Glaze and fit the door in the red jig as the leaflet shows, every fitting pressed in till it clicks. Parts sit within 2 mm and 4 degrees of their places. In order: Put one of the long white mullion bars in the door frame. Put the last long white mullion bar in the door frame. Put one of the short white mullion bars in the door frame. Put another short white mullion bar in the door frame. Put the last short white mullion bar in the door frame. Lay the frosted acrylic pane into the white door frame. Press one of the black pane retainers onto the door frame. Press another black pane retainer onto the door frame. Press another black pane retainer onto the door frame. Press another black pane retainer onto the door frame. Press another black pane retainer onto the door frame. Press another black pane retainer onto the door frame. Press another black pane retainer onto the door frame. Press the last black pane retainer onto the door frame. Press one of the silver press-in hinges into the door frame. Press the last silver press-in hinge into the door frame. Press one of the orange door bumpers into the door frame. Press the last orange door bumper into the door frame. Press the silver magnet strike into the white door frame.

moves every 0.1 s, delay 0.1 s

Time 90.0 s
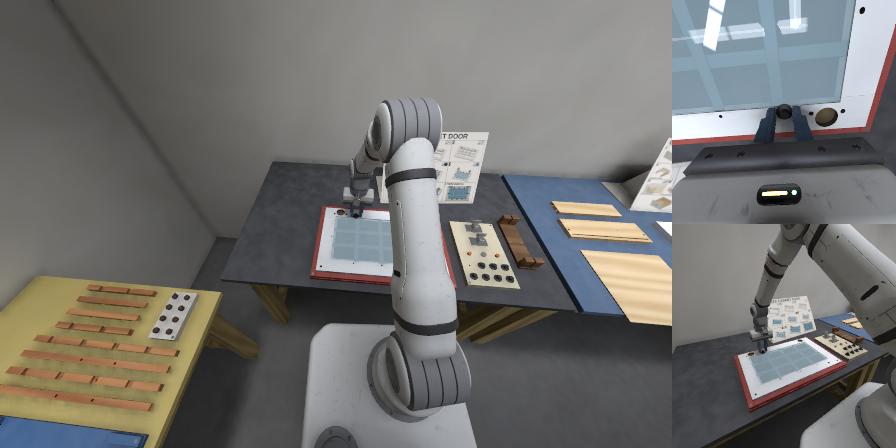C551 R520675400500600500400500509023e528550336

R502484499
R512481494500500500503
R527487485
R540495479
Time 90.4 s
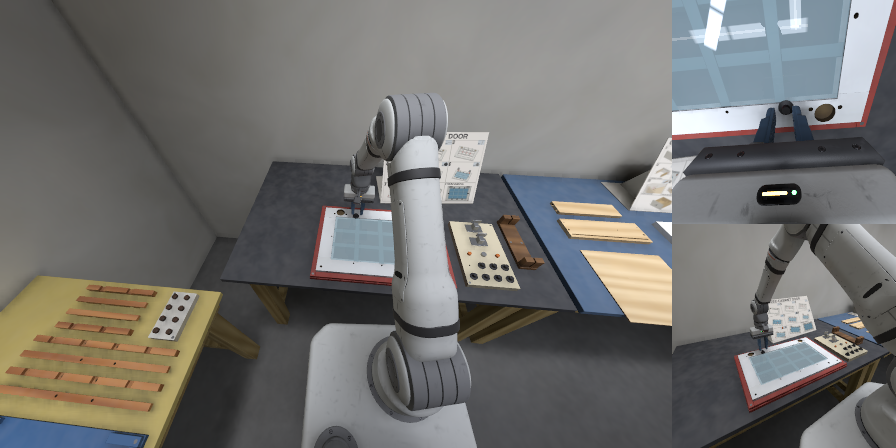C551 R523669399500600500400500509024e531545332

R545499477
R546500476
R547501475
R547500475
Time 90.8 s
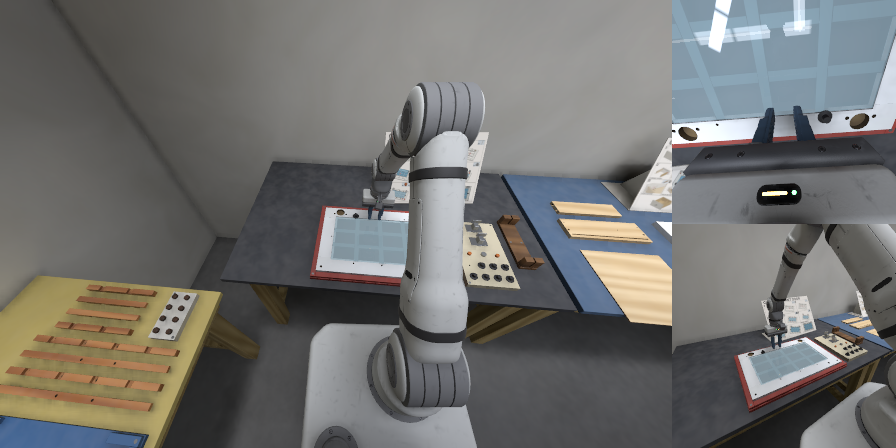C551 R542669389500600500400500509026e541540327

R547501475
R547500475
R547501475
R547500475
